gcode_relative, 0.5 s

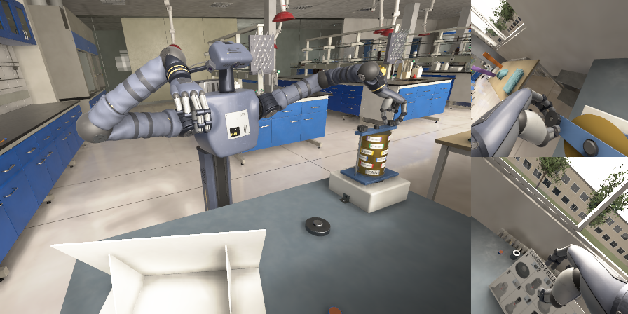R 420 -343 427, 26 -6 -96, 94 -20 26, 46, tips 15 16 125, 24 78 126, 6 78 125, -10 40 66, -22 39 60. L 565 441 321, 1 1 -100, -75 -67 -2, 24, tips 18 -27 124, 23 -67 126, 5 -65 124, -10 -40 61, -21 -40 55. Base. Camera 935 -610 574, -75 54 -38, 60 80 -5

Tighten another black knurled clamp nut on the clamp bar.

T1 G91 G1 X0.0 Y0.0 Z0.0 A0.0 B0.0 C0.0 S46.5
T2 G91 G1 X-0.1 Y0.3 Z-0.1 A0.3 B-0.1 C-53.2 S8.8
T2 M100 (thumb) 0.3 -6.2 -3.2
T2 M100 (index) 0.2 2.6 -1.1
T2 M100 (middle) 0.6 1.9 -0.2
T2 M100 (ring) 0.1 -0.4 -3.0
T2 M100 (little) -0.7 -0.5 -2.8
